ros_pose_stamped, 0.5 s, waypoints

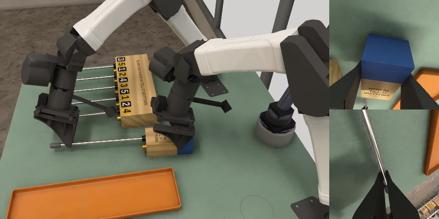R 536 -137 29, 41 32 -85, 22 87 44, 7. L 263 -49 36, 31 -5 -95, 25 97 3, 60. Camera 484 444 638, -25 -69 -68, -94 35 0
right_pose: {position: {x: 0.5358, y: -0.1371, z: 0.0291}, orientation: {x: 0.155, y: 0.950, z: 0.201, w: 0.181}}
right_gripper: {position: 0.0072}
left_pose: {position: {x: 0.2625, y: -0.0486, z: 0.0357}, orientation: {x: 0.126, y: 0.979, z: -0.007, w: 0.160}}
left_gripper: {position: 0.0600}

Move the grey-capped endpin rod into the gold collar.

right_pose: {position: {x: 0.6212, y: -0.1504, z: 0.0288}, orientation: {x: 0.153, y: 0.950, z: 0.200, w: 0.184}}
right_gripper: {position: 0.0000}
left_pose: {position: {x: 0.2624, y: -0.0484, z: 0.0359}, orientation: {x: 0.127, y: 0.979, z: -0.007, w: 0.160}}
left_gripper: {position: 0.0500}
